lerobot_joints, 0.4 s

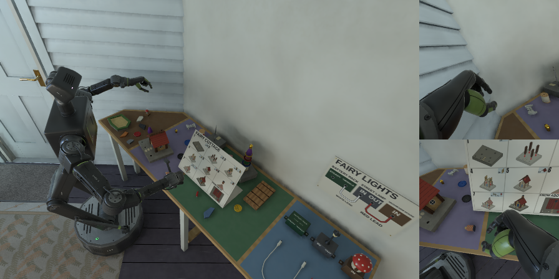R joints 66 56 -81 84 110 -51 9, 501 -222 908, -40 48 -78, 91 34 -26, 11, tips 15 28 123, 16 64 123, 6 43 72, -10 40 64, -21 39 58. L joints -28 56 45 134 43 -46 45, 442 409 1133, 67 -12 -74, -73 -28 -62, 10, tips 15 -29 125, 16 -64 126, 7 -44 74, -10 -40 66, -21 -39 60. Torso joints 466. Base. Camera 421 -1102 2102, 23 68 -70, 96 -25 7
{"right_j1.pos": 65.8, "right_j2.pos": 56.2, "right_j3.pos": -80.6, "right_j4.pos": 83.7, "right_j5.pos": 109.5, "right_j6.pos": -51.0, "right_j7.pos": 9.4, "right_grip.pos": 12, "right_thumb_x.pos": 15.4, "right_thumb_y.pos": 27.5, "right_thumb_z.pos": 122.9, "right_index_x.pos": 16.0, "right_index_y.pos": 64.0, "right_index_z.pos": 123.5, "right_middle_x.pos": 6.2, "right_middle_y.pos": 43.2, "right_middle_z.pos": 72.2, "right_ring_x.pos": -9.8, "right_ring_y.pos": 40.4, "right_ring_z.pos": 64.4, "right_little_x.pos": -21.3, "right_little_y.pos": 39.2, "right_little_z.pos": 58.1, "left_j1.pos": -28.0, "left_j2.pos": 55.6, "left_j3.pos": 45.2, "left_j4.pos": 133.8, "left_j5.pos": 42.9, "left_j6.pos": -46.4, "left_j7.pos": 44.6, "left_grip.pos": 10, "left_thumb_x.pos": 15.2, "left_thumb_y.pos": -29.0, "left_thumb_z.pos": 124.6, "left_index_x.pos": 15.6, "left_index_y.pos": -64.5, "left_index_z.pos": 125.9, "left_middle_x.pos": 6.5, "left_middle_y.pos": -43.7, "left_middle_z.pos": 74.2, "left_ring_x.pos": -9.7, "left_ring_y.pos": -40.0, "left_ring_z.pos": 66.3, "left_little_x.pos": -20.9, "left_little_y.pos": -39.0, "left_little_z.pos": 59.6, "t1.pos": 465.8, "forward.pos": 0.0, "left.pos": 0.0, "turn_left.pos": 0.0}

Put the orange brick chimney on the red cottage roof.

{"right_j1.pos": 52.7, "right_j2.pos": 47.1, "right_j3.pos": -71.7, "right_j4.pos": 72.9, "right_j5.pos": 121.7, "right_j6.pos": -47.8, "right_j7.pos": -20.4, "right_grip.pos": 23, "right_thumb_x.pos": 14.5, "right_thumb_y.pos": 20.9, "right_thumb_z.pos": 124.3, "right_index_x.pos": 15.5, "right_index_y.pos": 72.2, "right_index_z.pos": 125.1, "right_middle_x.pos": 6.1, "right_middle_y.pos": 43.2, "right_middle_z.pos": 74.3, "right_ring_x.pos": -9.8, "right_ring_y.pos": 40.4, "right_ring_z.pos": 66.4, "right_little_x.pos": -21.0, "right_little_y.pos": 39.1, "right_little_z.pos": 59.9, "left_j1.pos": -28.0, "left_j2.pos": 55.5, "left_j3.pos": 45.2, "left_j4.pos": 133.8, "left_j5.pos": 42.9, "left_j6.pos": -46.4, "left_j7.pos": 44.6, "left_grip.pos": 10, "left_thumb_x.pos": 15.3, "left_thumb_y.pos": -29.0, "left_thumb_z.pos": 124.7, "left_index_x.pos": 15.5, "left_index_y.pos": -64.4, "left_index_z.pos": 125.9, "left_middle_x.pos": 6.5, "left_middle_y.pos": -43.7, "left_middle_z.pos": 74.3, "left_ring_x.pos": -9.7, "left_ring_y.pos": -40.0, "left_ring_z.pos": 66.4, "left_little_x.pos": -21.5, "left_little_y.pos": -39.0, "left_little_z.pos": 60.0, "t1.pos": 465.8, "forward.pos": -0.1, "left.pos": 0.1, "turn_left.pos": 0.0}
